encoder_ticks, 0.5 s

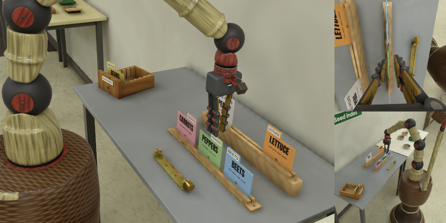R joints 56 7 29 93 1 52 -114, 338 -447 169, 1 2 -100, -84 54 0, 22. Torso joints 212. Base. Camera -656 -765 775, 79 39 -48, 46 -89 4
2685,2128,2375,3102,2062,2639,749,22,212,0,0,2048

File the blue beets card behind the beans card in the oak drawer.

2763,2200,2359,3027,2047,2658,696,22,212,0,0,2048
